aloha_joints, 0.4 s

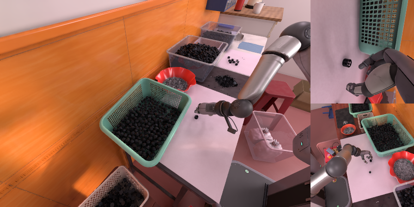R joints 131 6 49 117 67 68 -101, 473 6 45, 24 -54 -81, 92 40 0, 24, tips 13 14 105, 13 63 106, 5 36 62, -8 33 55. Torso joints 562. Camera 410 498 556, 40 -58 -71, -82 -57 0
[2.291, 0.100, 0.862, 2.043, 1.167, 1.181, -1.765, 0.29, 0.013, 0.014, 0.105, 0.013, 0.063, 0.106, 0.005, 0.036, 0.062, -0.008, 0.033, 0.055, 0.562]

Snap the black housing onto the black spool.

[2.206, -0.082, 0.813, 1.913, 1.134, 1.251, -1.777, 0.25, 0.013, 0.016, 0.105, 0.013, 0.063, 0.105, 0.005, 0.036, 0.063, -0.008, 0.034, 0.055, 0.562]
